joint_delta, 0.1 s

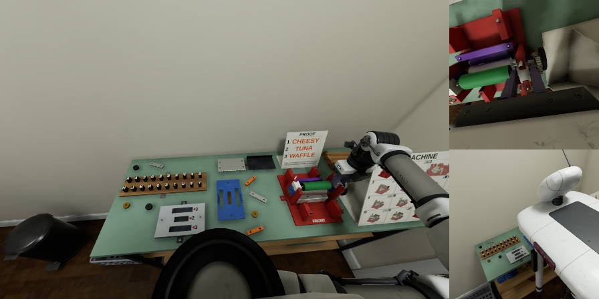R joints 102 96 -97 87 -84 83 -16, 532 -491 121, 0 -1 -100, 0 -100 1, 26. Torso joints 665. Base. Camera 249 -6 657, 68 -5 -73, -8 -100 0

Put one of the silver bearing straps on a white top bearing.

R502515513507513513505509 B500500500
